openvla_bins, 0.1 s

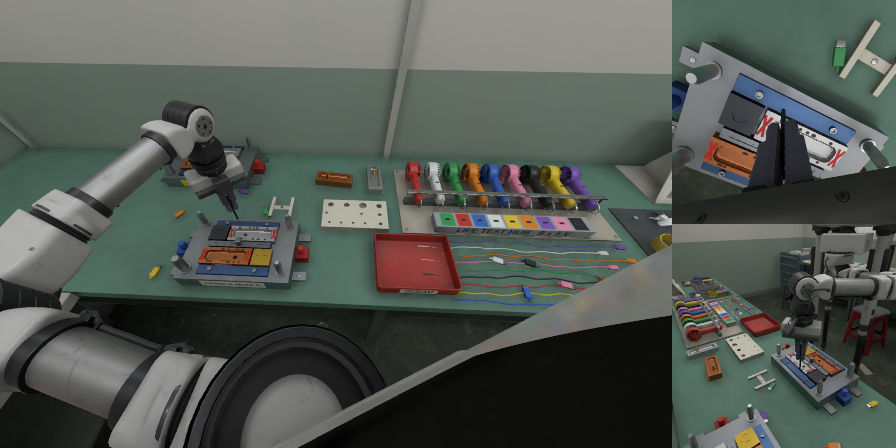R -266 -47 620, 0 61 79, 79 -48 38, 4. Base. Head -22 52. Camera 584, 0 -62 -79

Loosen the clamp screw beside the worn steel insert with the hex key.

133 129 128 128 155 162 0 128 128 128 128 128
